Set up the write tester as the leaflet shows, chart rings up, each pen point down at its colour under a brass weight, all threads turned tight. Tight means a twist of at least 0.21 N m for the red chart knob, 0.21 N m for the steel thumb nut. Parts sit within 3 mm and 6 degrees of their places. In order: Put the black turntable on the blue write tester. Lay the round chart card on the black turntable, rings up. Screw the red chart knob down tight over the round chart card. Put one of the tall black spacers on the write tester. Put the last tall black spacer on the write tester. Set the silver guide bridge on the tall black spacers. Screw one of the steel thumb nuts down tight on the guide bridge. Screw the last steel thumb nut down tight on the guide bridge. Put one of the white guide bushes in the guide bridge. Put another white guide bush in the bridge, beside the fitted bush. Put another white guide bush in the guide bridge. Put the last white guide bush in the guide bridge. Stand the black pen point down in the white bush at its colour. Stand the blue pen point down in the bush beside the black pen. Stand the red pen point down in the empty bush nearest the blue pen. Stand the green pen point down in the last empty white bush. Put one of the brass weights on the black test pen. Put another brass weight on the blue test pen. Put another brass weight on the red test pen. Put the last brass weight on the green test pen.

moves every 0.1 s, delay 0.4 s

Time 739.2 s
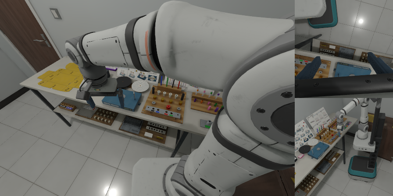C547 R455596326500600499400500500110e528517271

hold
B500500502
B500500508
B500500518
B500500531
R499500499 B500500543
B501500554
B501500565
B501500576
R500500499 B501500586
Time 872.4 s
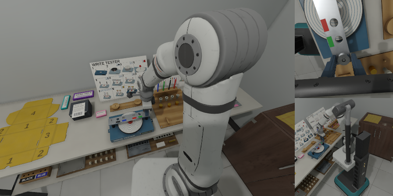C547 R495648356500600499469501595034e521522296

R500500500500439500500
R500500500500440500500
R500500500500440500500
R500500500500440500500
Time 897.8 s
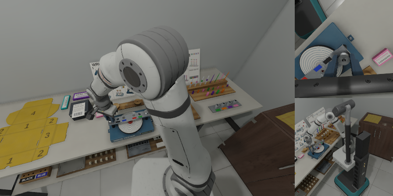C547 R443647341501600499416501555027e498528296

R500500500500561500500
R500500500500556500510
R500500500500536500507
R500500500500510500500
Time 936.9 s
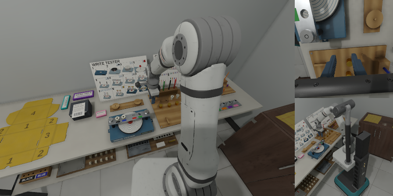C547 R509647381499600499473501596035e524528311

R548516535
R545515533
R535513525
R523509517
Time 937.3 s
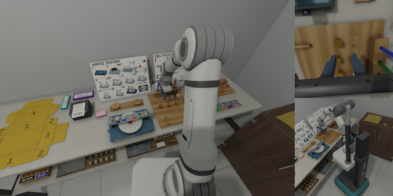C547 R530655396499600499473501596035e532535325

R511504508500500500500
hold
hold
hold
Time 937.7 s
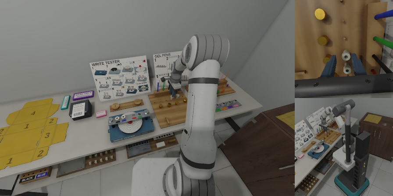C547 R544660406499600499473501596035e539543334

hold
R500509500
R499517500
R499521500
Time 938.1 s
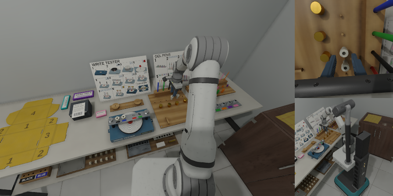C547 R546660407499600499473501596035e540543334

R500518500
R500511500
R500504500
hold
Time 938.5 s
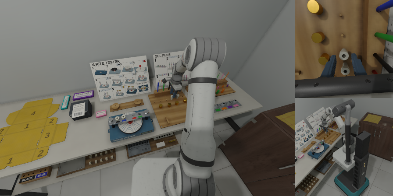C547 R545666407499600499473501596035e540546337

R500500499501500499483
hold
R500499500500500500500
hold
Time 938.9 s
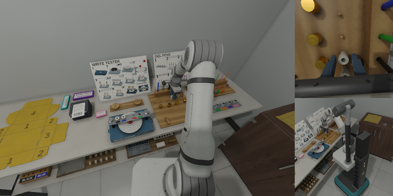C547 R545669407499600499473501596035e540547339

hold
hold
R500500500500500500494
hold
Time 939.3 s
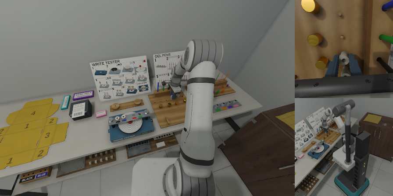C547 R545669407500600499473501596022e540547338

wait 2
R500490499
R498479498
R491468492
R482465484
R469468474
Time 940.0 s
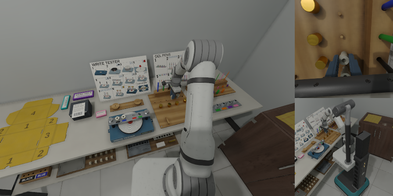C547 R545668407500600499473501596022e540546337

R459475466
R455480461
R454481460
R454481460
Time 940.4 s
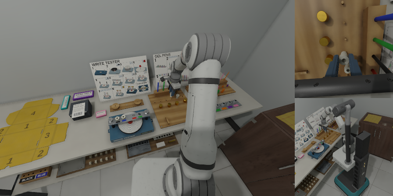C547 R538654401500600500473500596022e536537328

R453481461
R453482461
R454482461
R453484460
